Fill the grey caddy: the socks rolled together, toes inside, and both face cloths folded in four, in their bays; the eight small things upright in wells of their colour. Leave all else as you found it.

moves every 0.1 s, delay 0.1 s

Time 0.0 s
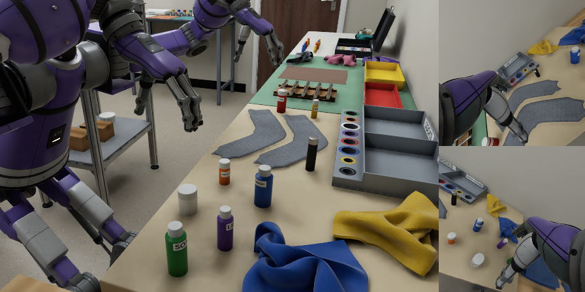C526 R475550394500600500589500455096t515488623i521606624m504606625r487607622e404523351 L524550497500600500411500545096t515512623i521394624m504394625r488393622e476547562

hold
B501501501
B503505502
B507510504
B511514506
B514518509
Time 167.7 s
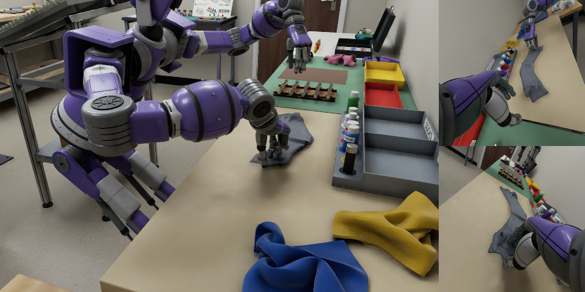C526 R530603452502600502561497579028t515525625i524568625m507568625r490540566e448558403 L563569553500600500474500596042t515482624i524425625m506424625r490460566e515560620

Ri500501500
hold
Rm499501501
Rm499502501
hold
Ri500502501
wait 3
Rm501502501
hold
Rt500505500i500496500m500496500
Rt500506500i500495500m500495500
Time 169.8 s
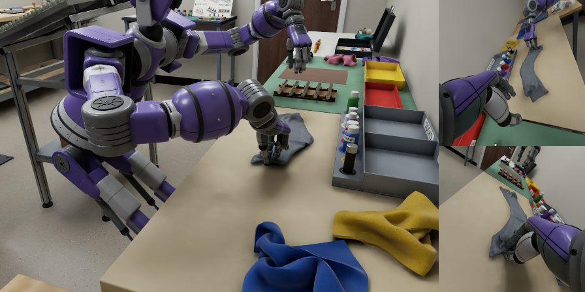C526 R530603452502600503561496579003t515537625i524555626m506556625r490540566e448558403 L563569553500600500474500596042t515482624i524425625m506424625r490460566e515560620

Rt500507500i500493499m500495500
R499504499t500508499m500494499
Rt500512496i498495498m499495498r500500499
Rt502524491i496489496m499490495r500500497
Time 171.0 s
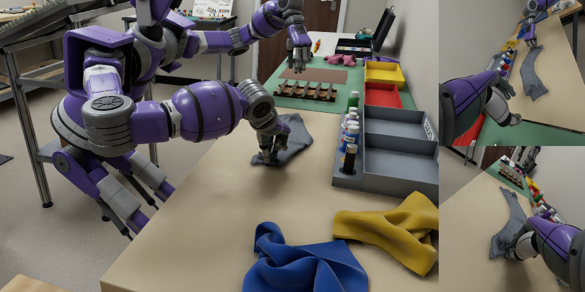C526 R530603452502600502561497579000t515539626i523549625m509551625r490541558e448558403 L563569553500600500474500596042t515482624i524425625m506424625r490460566e515560620

Rr500501498
hold
Rr500501499
Rr500501499
R500503500
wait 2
R500500500499500501500
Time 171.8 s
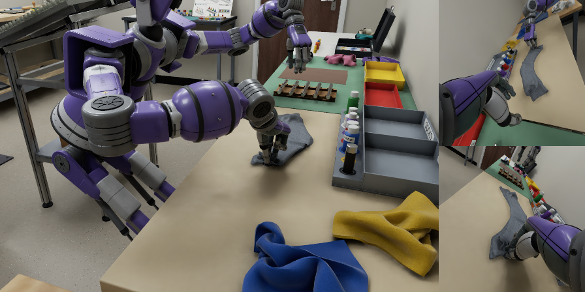C526 R530603452502600502561497579000t514539626i522549625m508551625r490543555e448558403 L563569553500600500474500596042t515482624i524425625m506424625r490460566e515560620

R501499501497499503500
R502497502496499504500
R502493503495499504500
R503490504493499505500
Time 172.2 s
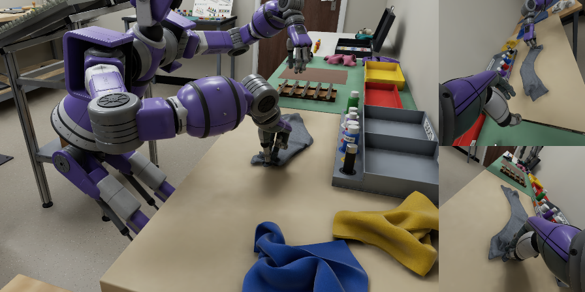C526 R531601452497600497560504580000t514539626i522549625m508551625r490543555e452557404 L563569553500600500474500596042t515482624i524425625m506424625r490460566e515560620

R504489505492500506500
R505490507491500507500
R505491507491499507500
R506493508490499507500
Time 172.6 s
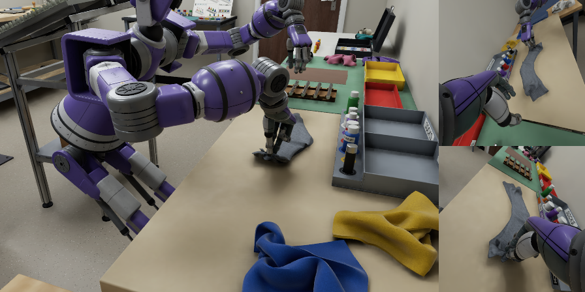C526 R532597454488598485559519579000t514539626i522549625m508551625r490543555e459553407 L563569553500600500474500596042t515482624i524425625m506424625r490460566e515560620

R506494508490500507500
R506494508490500507500
R506495508490500507500
R505496507492500506500
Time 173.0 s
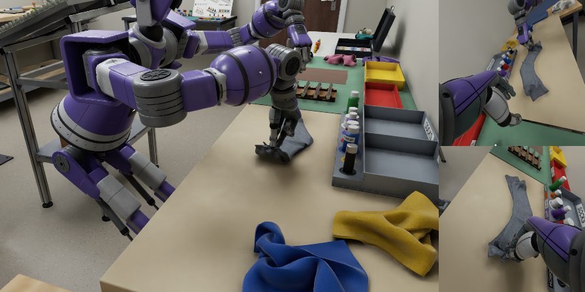C526 R534594457476592469555539574000t514539626i522549625m508551625r490543555e472547415 L563569553500600501474500596042t515482624i524425625m506424625r490460566e515560620

R504496506494500505500
R503497504495500503500
R502499502497500502500
hold
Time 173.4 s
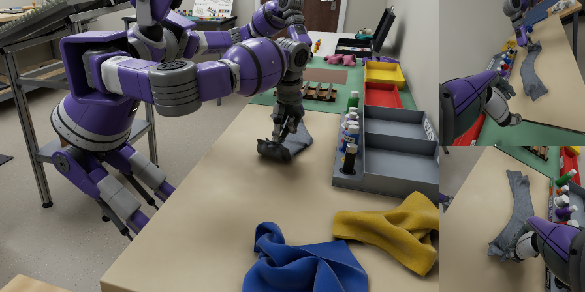C526 R536593459471588463553547571000t514539626i522549625m508551625r490543555e477545419 L563569553500600500474500596042t515482624i524425625m506424625r490460566e515560620

hold
hold
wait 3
R501500502498500501500
R502500504497500502500e507494507
